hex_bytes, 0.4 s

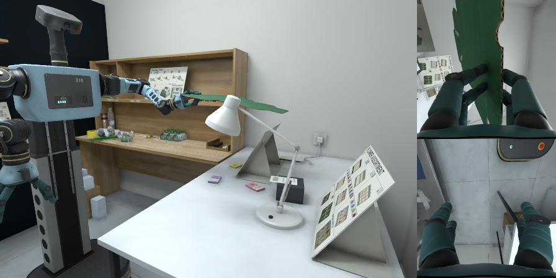R -532 333 604, 0 100 0, 52 0 86, 112, tips 19 -66 131, 19 66 131, -19 66 131, -19 -66 131. L -54 27 1227, 90 -31 -30, -30 -95 9, 0, tips 19 8 130, 19 -4 129, -19 -4 129, -19 9 131. Base. Camera 1212, 0 21 98, 100 -1 0

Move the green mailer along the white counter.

8047FA8018008008000008008008008008008008008008008008008007FF8087F9800800800FFF8008008008007F18108008008008008008004A04FF852
